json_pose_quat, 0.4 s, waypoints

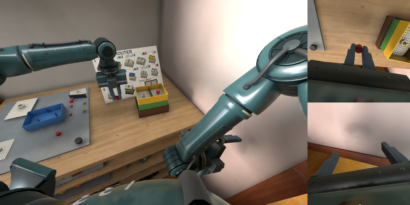R 352 -170 93, 48 -82 -33, 38 -15 91, 110. L 472 294 144, -1 1 -100, 52 -86 -1, 17. Base. Camera 110 22 486, 72 19 -67, 26 -97 0
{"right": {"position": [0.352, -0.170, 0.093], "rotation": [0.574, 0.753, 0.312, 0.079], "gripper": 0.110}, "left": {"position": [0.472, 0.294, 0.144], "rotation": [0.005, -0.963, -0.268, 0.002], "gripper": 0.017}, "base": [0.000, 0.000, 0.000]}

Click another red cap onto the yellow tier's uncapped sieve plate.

{"left": {"position": [0.541, 0.224, 0.151], "rotation": [0.002, -0.963, -0.268, 0.003], "gripper": 0.000}}
